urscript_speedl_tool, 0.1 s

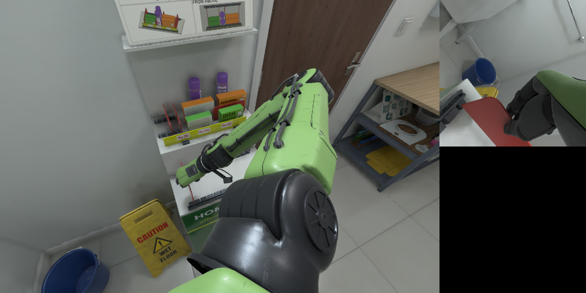R -124 614 370, -21 91 37, -89 -1 -46, 0, tips 15 41 125, 23 55 126, 6 54 126, -10 43 56. Base. Head -62 48. Camera 1533, 0 74 67, 100 0 0

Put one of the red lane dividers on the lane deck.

speedl(in_tool([-0.010, -0.004, -0.023, 0.04, 0.01, 0.02]), a=5)
rq_move(255)
set_thumb([0.000, 0.000, 0.000])
set_index([0.000, 0.000, 0.000])
set_middle([0.000, 0.000, 0.000])
set_ring([0.000, 0.000, 0.000])
set_base([0.000, 0.000, 0.00])
set_head([0.00, 0.00])
